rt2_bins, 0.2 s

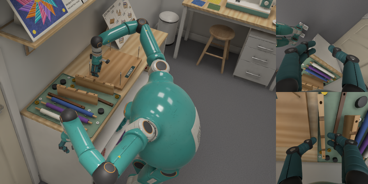R 454 -278 159, 0 0 -100, 6 100 0, 28, tips 0 -23 145, 12 22 147, -12 22 147. L 348 340 217, 0 0 -100, 87 50 -1, 33, tips 0 26 145, 12 -25 146, -12 -25 146. Base. Camera -52 1061 1403, 12 -70 -70, -96 -25 8

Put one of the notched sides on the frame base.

0 128 129 118 128 128 128 199 128 128 128 128 128 128 128 128 128 128 128 128 128 128 128 186 128 128 128 128 128 128 128 128 128 128 128 128
